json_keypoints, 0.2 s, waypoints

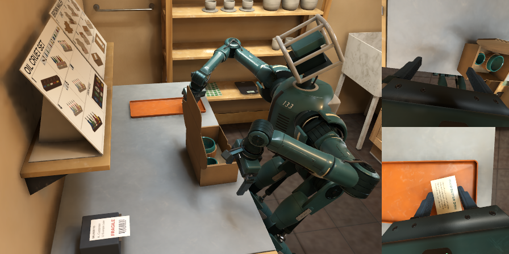R 433 -376 870, 12 -44 -89, -97 -25 0, 59. L 416 355 1012, 18 -24 -95, 5 -97 25, 110. Base. Camera 714 1115 1728, -16 -82 -55, -98 17 3
{"right": {"points": [418.6, -323.1, 976.2, 470.8, -366.4, 869.6, 394.7, -386.3, 869.5]}, "left": {"points": [394.9, 383.8, 1126.2, 419.8, 292.2, 1028.3, 412.9, 417.4, 995.2]}, "base": [0.0, 0.0, 0.000]}

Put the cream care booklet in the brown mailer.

{"right": {"points": [418.0, -323.1, 983.0, 465.8, -366.5, 876.1, 399.6, -384.8, 876.0]}, "left": {"points": [395.2, 382.8, 1126.5, 419.9, 292.0, 1027.7, 412.8, 417.6, 995.8]}, "base": [0.1, -0.2, 0.000]}
